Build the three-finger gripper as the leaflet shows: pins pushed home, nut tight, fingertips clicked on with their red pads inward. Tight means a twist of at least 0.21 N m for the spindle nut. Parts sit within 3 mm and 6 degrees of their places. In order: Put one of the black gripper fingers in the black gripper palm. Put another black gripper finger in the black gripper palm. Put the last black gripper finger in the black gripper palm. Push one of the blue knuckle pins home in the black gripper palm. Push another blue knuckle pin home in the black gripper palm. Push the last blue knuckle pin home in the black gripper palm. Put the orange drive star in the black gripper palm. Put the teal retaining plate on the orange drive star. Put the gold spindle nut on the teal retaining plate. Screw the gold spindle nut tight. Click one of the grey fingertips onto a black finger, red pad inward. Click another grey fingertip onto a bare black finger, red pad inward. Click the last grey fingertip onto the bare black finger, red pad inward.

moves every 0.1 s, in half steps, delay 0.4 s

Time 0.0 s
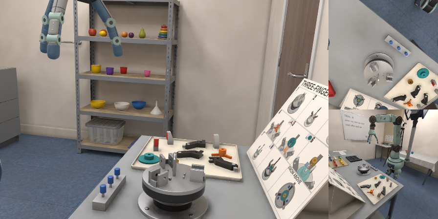C514 R461506387501600501507499600142t500418647i571541647m429541647e386432431

hold
B502503497
B507509491
B513517483
B517524476
B520528472
B520527473
B516522478
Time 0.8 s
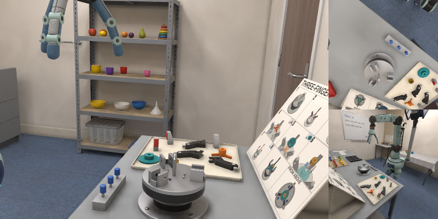C514 R461506387501600501509499600142t500418647i571541647m429541647e387432432

B511515484
B505506493
hold
hold
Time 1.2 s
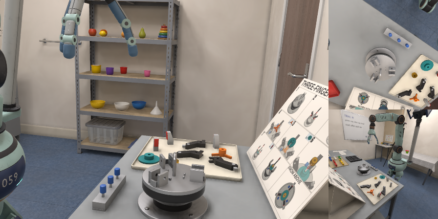C514 R467506392501600500516499599142t500418647i571541647m429541647e396432441

hold
hold
hold
hold
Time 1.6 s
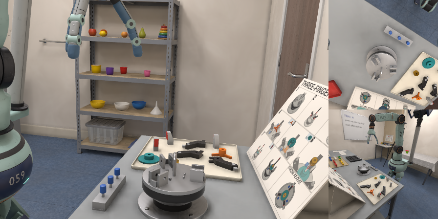C514 R469506393501600500519499598142t500418647i571541647m429541647e400432445

R507512512500506500500t500504500i496498500m504498500
R518526530500512500500t500512500i490494500m510494500
R532544550500520500500i490494500m510494500
R542558566500526500500t500510499i491495499m509495499
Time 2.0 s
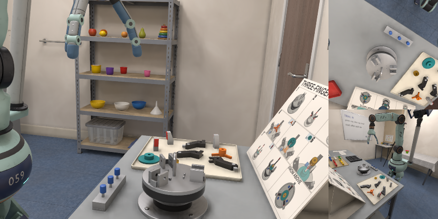C514 R469506393501600500519499598142t500418647i571541647m429541647e400432444

R546566577500530500500t500507500i491495500m509495500
R546568577499530498500t500505500i490495500m510495500
R548568578501530497500t500505500i490494500m510494500
R548568578502532499500t500506500i490494500m510494500
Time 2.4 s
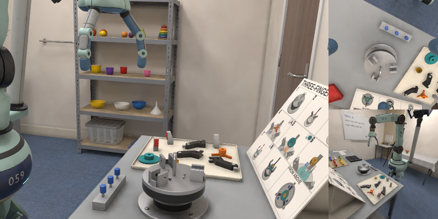C514 R474513401500600500530500595124t500429647i561535647m439535647e400432445

R548568578502532499500t500508500i490494500m510494500
R548568578501532497500t500508500i490494500m510494500
R548568578501532497500t500508500i490494500m510494500
R548568578501530497500t500508500i490494500m510494500
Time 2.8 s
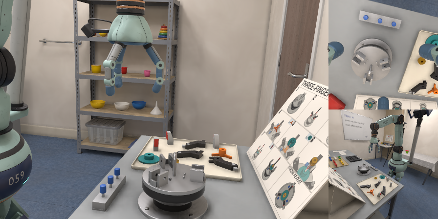C514 R484528418500600500551500586102t500437647i550529647m450529647e406434444

R548570578502530499500t500509500i489494500m511494500
R548568576502532499500t500511500i489494500m511494500
R548568578499532498500t500512500i490494500m510494500
R548568578499532498500t500512500i495497500m505497500
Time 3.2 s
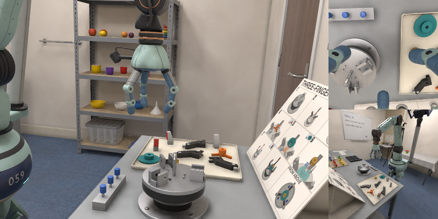C514 R493541433500600500568500573081t500445647i539523647m461523647e417438444

R547570579501532497500t500512500i496498500m504498500
R548570576501530497500t500506500
R543566569502528499500t500506498i489494496m511494496
R537562559502524499500t500505500i499499500m501499500
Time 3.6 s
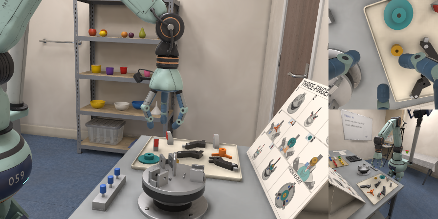C514 R503556450499600499584501555054t500458647i527516647m473516647e432445448

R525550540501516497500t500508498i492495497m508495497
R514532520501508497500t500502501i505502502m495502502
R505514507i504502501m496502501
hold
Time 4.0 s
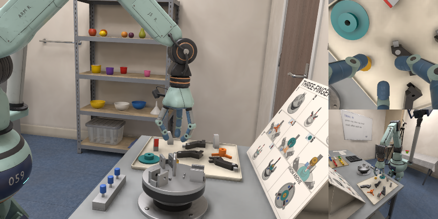C514 R514573468499600499595501532035t500470646i520512645m480512645e446456455

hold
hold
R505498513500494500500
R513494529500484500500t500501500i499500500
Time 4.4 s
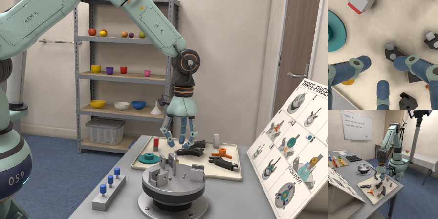C514 R517579472500600500596500527036t500473647i522512646m478512646e451462458

R522488552500470500500t500506498i493496497m507496497
R527484567502462499500t500503500i498499500m503499500
R528488569502462499500t500507498i491495497m509495497
R522498558500466500500t500499501i502501501m498501501
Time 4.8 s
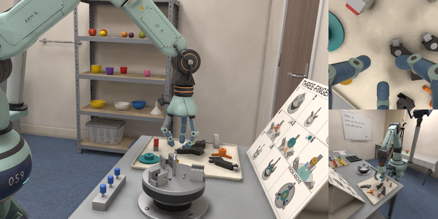C514 R517579474500600500595500530038t500473647i523513647m477513647e451462458

R514506537500478500500t500499501i502501501m498501501
R506508517500490500500
R502506506
hold
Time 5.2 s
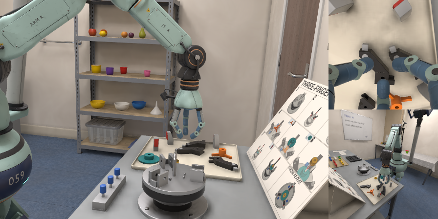C514 R523576488500600500584500554025t500478646i518510645m483510645e453466464

hold
hold
R499508498502500499500
R499518498
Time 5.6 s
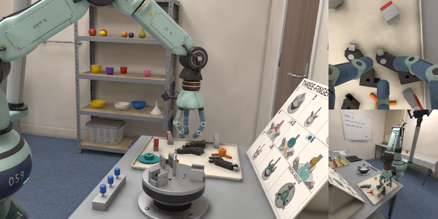C514 R524577492500600500579500561031t500476647i521512646m479512646e455469467

R499528498
R500532500
R500530500
R500524500t500501500
R500516500t500505498i495497498m505497498
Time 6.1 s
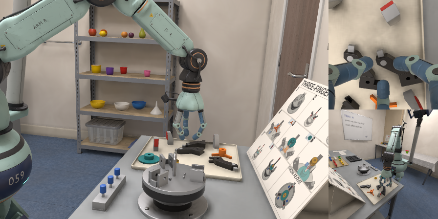C514 R524579491500600501580499561032t500476647i521512646m479512646e455469467

R500510500t500502500i498499500m502499500
Rt500506498i493496498m507496498
Rt500499501i501501501m499501501
Rt500504498i495497498m505497498
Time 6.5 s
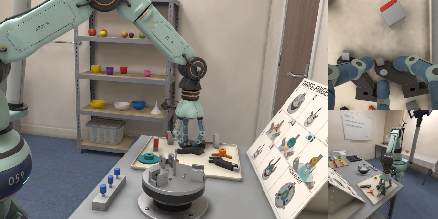C514 R524585491500600501580499561031t500476647i521512646m479512646e457472467

Rt500508496i489494494m511494494
Rt500515493i481490489m518490489
Rt500513494i483491490m517491490
hold
Rt500510495
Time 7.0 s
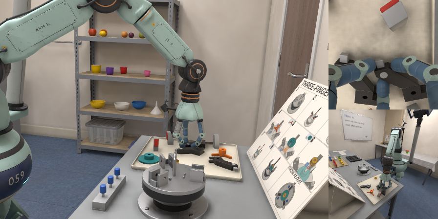C514 R524587491500600501580499561023t500481645i517509646m483509645e458473468

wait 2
R500492500
R501484497500498500500
R501468485494490502500
R501452470488482507500
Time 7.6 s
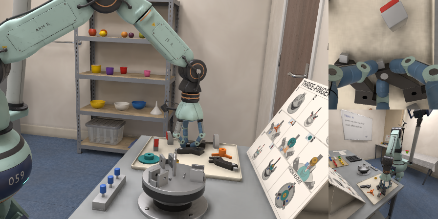C514 R524587491500600501580499561019t500484644i516509645m484508644e458473468

R505444451478470510500i483491491m517493491
R507444433471458515500
R508446424467454521500
R507450421464454524500
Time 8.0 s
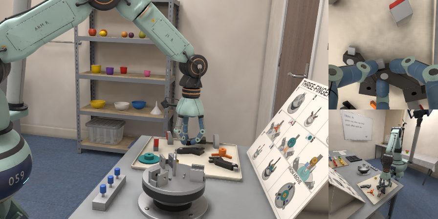C514 R524582489499600498576502565019t500484644i516509645m484508644e457471467

R507456421462454525500
R506458419461456527500
R507458416462458529500
R507462416461460532500
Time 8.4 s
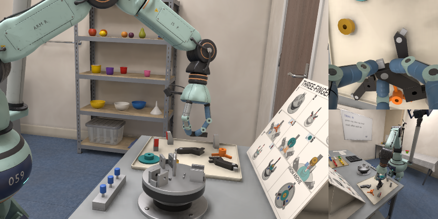C514 R525569474491597476551525582019t500484644i516509645m485508644e456470466

R506466414459464534500
R507468416458466537500
R506470414457468540500
R505472411458472541500
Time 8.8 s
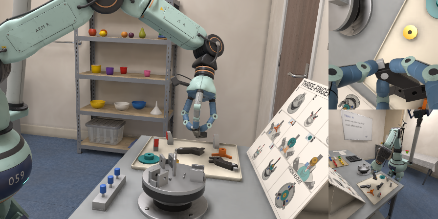C514 R527560455485583447515555582019t500484644i516509645m485508644e459473466

R506478408458476541500
R508480407456480542500
R507484405454484543500
R506492408456488542500i482492490m517494491
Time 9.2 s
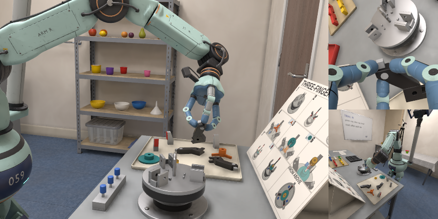C514 R528552435482559421478576562018t500484644i516508645m485508644e462479465

R506504419460492536500
R504516437468496529500
R502522465481498518500
R501522485
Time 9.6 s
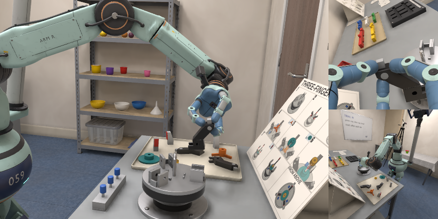C514 R529547415480525405447578532018t500484644i516508645m485508644e467487461

R500512496
R499504498
R500502500498500501500
hold
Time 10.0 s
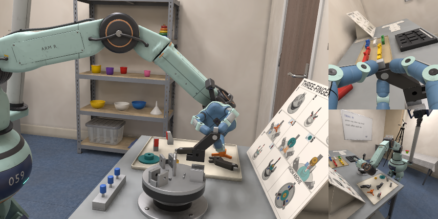C514 R530549403480503402432572516018t500484644i516509645m485508644e471498456

R500500500
R499500498502500499500
R499502496508502499500
R497502493514504497500
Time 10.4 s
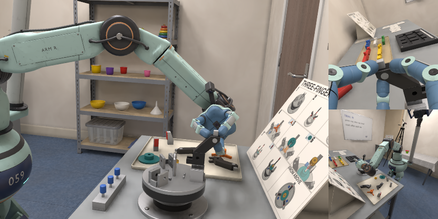C514 R530550403480502402432572515018t500484644i516509645m485508644e472500456

R496502491516504496500i481493490m518495492
R496504491514504497500
R498506494508502499500
R499506498
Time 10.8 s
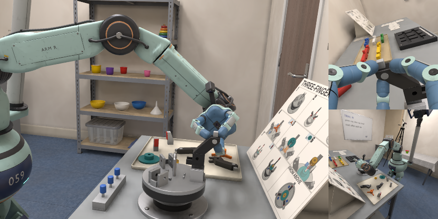C514 R530551402479504402433572517018t500484644i516509645m485508644e472499456

R499504498
R499504498
R500506500498500501500
R501508502494500500500
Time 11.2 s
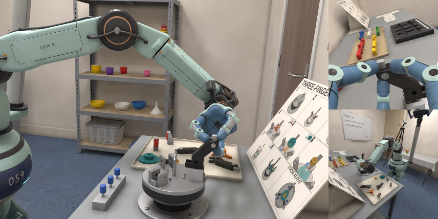C514 R529552401477514404434571526018t500485644i516509645m485509645e471497454

R500510506489500500500
R499512509485500501500
R500514511484500502500
R499516509486502503500
